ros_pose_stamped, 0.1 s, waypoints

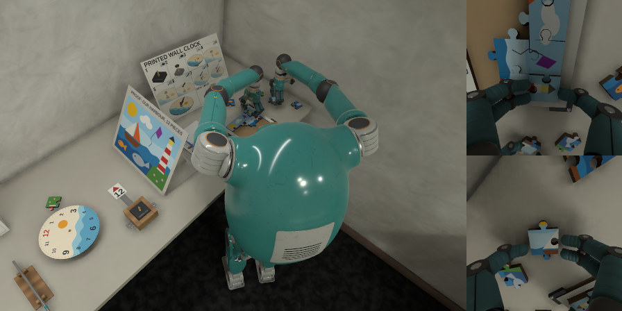R 624 -193 12, 0 1 -100, -100 -1 0, 45, tips 0 -31 130, 12 31 131, -12 31 131. L 546 -41 17, -1 -1 -100, 80 60 -1, 37, tips 0 28 130, 12 -27 131, -12 -27 131. Base. Camera -486 329 1077, 58 -17 -80, -20 -98 7
right_pose: {position: {x: 0.6240, y: -0.1928, z: 0.0119}, orientation: {x: -0.711, y: 0.704, z: 0.006, w: 0.004}}
right_gripper: {position: 0.0451}
right_thumb: {thumb_x: 0.0000, thumb_y: -0.0314, thumb_z: 0.1299}
right_index: {index_x: 0.0115, index_y: 0.0309, index_z: 0.1307}
right_middle: {middle_x: -0.0115, middle_y: 0.0309, middle_z: 0.1307}
left_pose: {position: {x: 0.5463, y: -0.0413, z: 0.0167}, orientation: {x: -0.446, y: -0.895, z: 0.007, w: 0.002}}
left_gripper: {position: 0.0372}
left_thumb: {thumb_x: 0.0000, thumb_y: 0.0278, thumb_z: 0.1295}
left_index: {index_x: 0.0115, index_y: -0.0266, index_z: 0.1308}
left_middle: {middle_x: -0.0115, middle_y: -0.0266, middle_z: 0.1308}
base: {forward: 0.0000, left: 0.0000, turn_left: 0.000}

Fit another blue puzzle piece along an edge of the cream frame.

right_pose: {position: {x: 0.6236, y: -0.1931, z: 0.0045}, orientation: {x: -0.711, y: 0.703, z: 0.005, w: 0.005}}
right_gripper: {position: 0.0349}
right_thumb: {thumb_x: 0.0000, thumb_y: -0.0251, thumb_z: 0.1299}
right_index: {index_x: 0.0115, index_y: 0.0259, index_z: 0.1307}
right_middle: {middle_x: -0.0115, middle_y: 0.0259, middle_z: 0.1307}
left_pose: {position: {x: 0.5473, y: -0.0411, z: 0.0137}, orientation: {x: -0.446, y: -0.895, z: 0.007, w: 0.002}}
left_gripper: {position: 0.0226}
left_thumb: {thumb_x: 0.0000, thumb_y: 0.0218, thumb_z: 0.1268}
left_index: {index_x: 0.0115, index_y: -0.0225, index_z: 0.1296}
left_middle: {middle_x: -0.0115, middle_y: -0.0225, middle_z: 0.1297}
base: {forward: 0.0003, left: -0.0005, turn_left: 0.000}
